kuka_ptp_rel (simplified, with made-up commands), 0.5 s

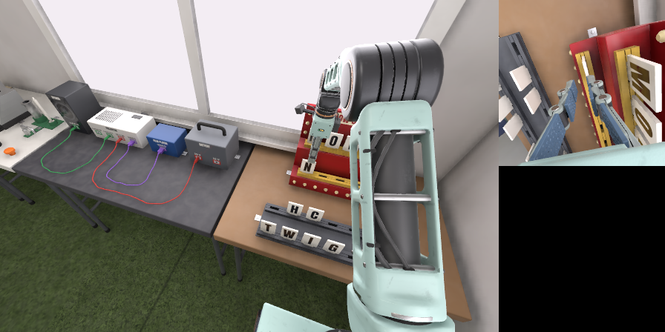R joints -20 46 -11 77 9 58 -84, 615 129 184, 1 0 -100, 100 0 1, 20. Torso joints 357. Base. Camera -5 161 752, 64 22 -74, 32 -95 0

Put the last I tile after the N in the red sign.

PTP_REL {A1 -3.30, A2 -14.98, A3 -1.72, A4 27.67, A5 -0.37, A6 -12.57, A7 -1.37}
SET_torso({t1 -1.3})
